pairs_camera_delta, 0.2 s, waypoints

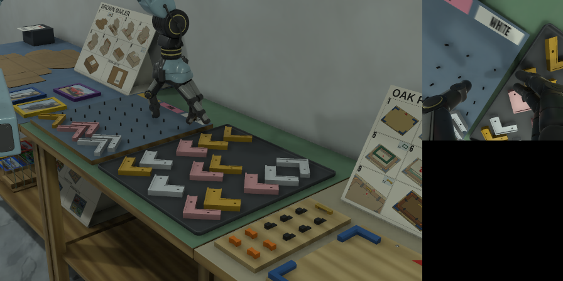R -115 -79 1735, 0 92 39, 91 17 -38, 89, tips 0 -57 176, 30 55 178, 0 55 179, -30 124 157. Base. Camera 693, 1 -92 -40

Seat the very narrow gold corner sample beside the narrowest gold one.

position x=+65 y=+6 z=+4 rotation rx=-0.4 ry=+26.3 rz=+10.9 grip=+1 thumb thumb_x=+0 thumb_y=-1 thumb_z=+0 index index_x=+0 index_y=+0 index_z=+0 middle middle_x=+0 middle_y=+1 middle_z=+0 ring ring_x=+0 ring_y=+0 ring_z=+0 | base forward=+0 left=+0 turn_left=+0.0
